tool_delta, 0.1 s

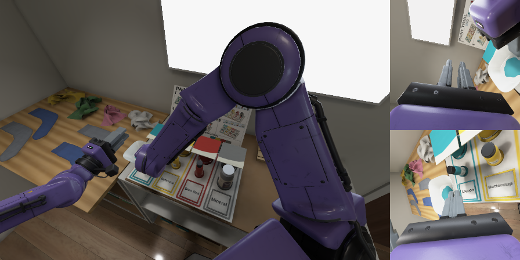R -186 504 356, -34 74 58, 73 60 -34, 2. L -253 382 368, 37 0 93, 0 100 0, 18. Base. Camera 684, 0 70 71, 100 0 0

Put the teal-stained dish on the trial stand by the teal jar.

R477520542502497496498 L500500500500500500500
